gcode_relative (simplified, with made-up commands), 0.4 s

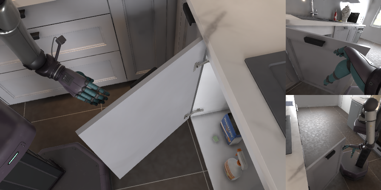R 112 419 818, 36 44 -82, 93 -27 26, 96, tips 15 -12 123, 21 106 124, 4 106 125, -13 107 122, -28 104 102. Camera 544 177 1521, -34 37 -87, 82 56 -8

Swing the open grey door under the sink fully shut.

G91 G1 X39.4 Y-8.2 Z-11.1 A-3.1 B-1.3 C3.1 S96.0
